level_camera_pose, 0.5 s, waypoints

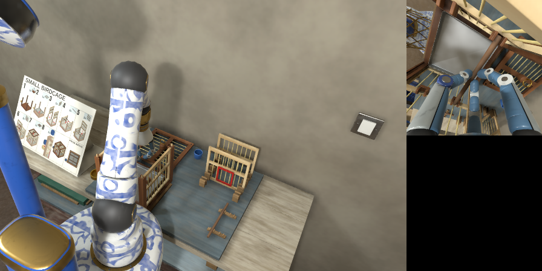R -157 953 980, -1 100 0, 47 0 88, 12, tips 0 -12 149, 13 8 147, -12 8 147. Base. Camera 1107, 6 64 76, 100 -9 0
R461738495499600500547500588012t500500500i500500500m500500500 B500500500

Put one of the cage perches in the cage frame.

R461738495499600499547501588018t500497500i503502500m497502500
